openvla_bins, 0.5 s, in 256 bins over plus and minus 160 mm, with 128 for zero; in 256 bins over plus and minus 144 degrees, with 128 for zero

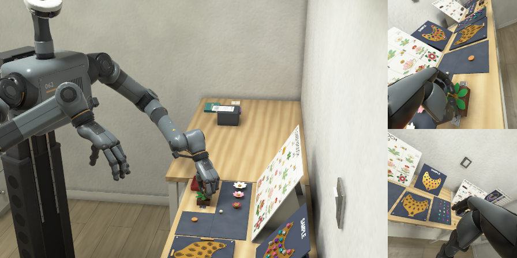R -240 105 1358, 2 92 38, 84 19 -51, 96, tips 17 -13 122, 29 106 123, 6 107 125, -18 107 121. L 46 254 1855, 1 92 39, -54 -32 78, 0, tips 17 -33 108, 25 -56 109, 6 -44 69, -13 -41 61. Base. Camera 967, -2 -92 -38

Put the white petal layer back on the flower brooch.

128 128 128 128 128 128 255 128 128 128 128 128 128 128 128 128 128 128 128 128 128 128 128 128 128 32 128 133 128 129 121 128 128 128 131 128 128 131 128 128 128
